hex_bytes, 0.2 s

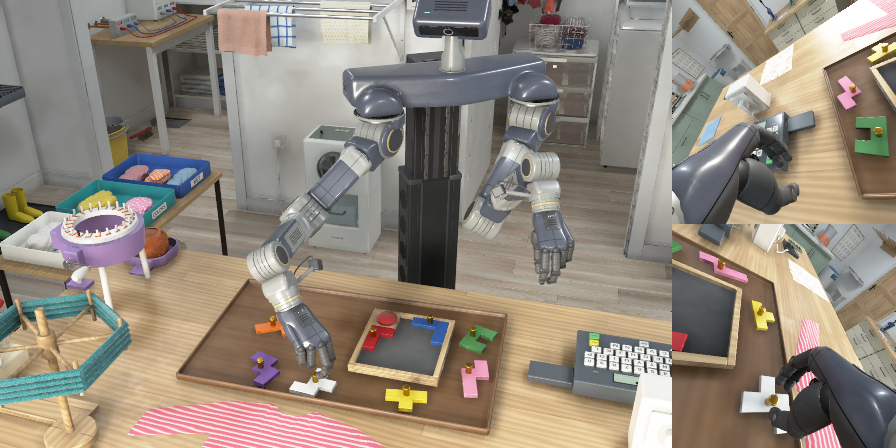R -71 944 1194, 0 100 0, 67 0 -74, 28, tips 14 25 124, 24 68 125, 7 69 126, -10 40 66, -22 39 59. L 431 851 1379, 0 100 0, -10 0 99, 28, tips 15 -25 125, 23 -68 125, 6 -68 125, -10 -40 66, -21 -39 59. Base. Camera 999, -1 46 89, 100 3 0

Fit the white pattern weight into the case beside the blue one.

8027FB829800800800B7B8068218008007E68008027D87FF800800800800800800800800800800800800B3B800800800800800800800800800800800800800800800800800800
